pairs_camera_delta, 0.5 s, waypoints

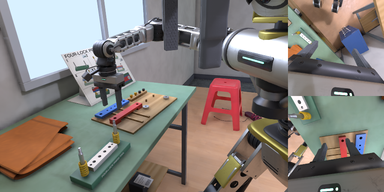R -123 31 763, 7 92 38, -86 -14 49, 60. L 53 -61 251, 7 92 38, 20 36 -91, 110. Base. Camera 424, -7 -92 -38

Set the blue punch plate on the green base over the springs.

R: position x=-27 y=-21 z=+158 rotation rx=+0.1 ry=+4.2 rz=+1.5 | L: position x=+0 y=+0 z=+0 | base forward=+0 left=+0 turn_left=+0.0
